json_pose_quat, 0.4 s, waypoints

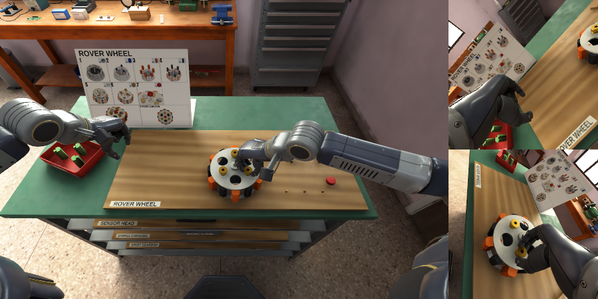R 452 -75 93, -1 -1 -100, 62 78 -1, 19, tips 15 29 125, 23 64 125, 6 63 125, -10 41 58, -21 40 52. L 474 295 174, 0 0 -100, -96 26 0, 23, tips 15 -20 125, 15 -73 126, 7 -44 74, -10 -40 66, -21 -39 60. Base. Head 0 52. Camera 109 1 638, 61 0 -79, 0 -100 0
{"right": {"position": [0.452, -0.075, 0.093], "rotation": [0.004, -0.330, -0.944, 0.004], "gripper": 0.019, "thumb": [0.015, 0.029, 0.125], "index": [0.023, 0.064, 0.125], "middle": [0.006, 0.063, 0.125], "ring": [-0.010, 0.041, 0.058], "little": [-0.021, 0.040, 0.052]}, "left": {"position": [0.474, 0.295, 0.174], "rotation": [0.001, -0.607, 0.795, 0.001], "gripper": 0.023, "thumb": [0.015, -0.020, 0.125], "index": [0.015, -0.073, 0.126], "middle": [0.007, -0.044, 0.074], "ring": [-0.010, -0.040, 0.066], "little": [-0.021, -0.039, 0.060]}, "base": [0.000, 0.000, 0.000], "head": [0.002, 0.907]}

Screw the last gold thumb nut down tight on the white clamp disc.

{"right": {"position": [0.451, -0.074, 0.093], "rotation": [0.002, -0.647, -0.763, 0.001], "gripper": 0.003, "thumb": [0.018, 0.043, 0.121], "index": [0.023, 0.058, 0.123], "middle": [0.006, 0.056, 0.122], "ring": [-0.011, 0.042, 0.056], "little": [-0.021, 0.041, 0.051]}, "left": {"index": [0.014, -0.073, 0.126], "middle": [0.006, -0.043, 0.074]}, "head": [0.003, 0.907]}
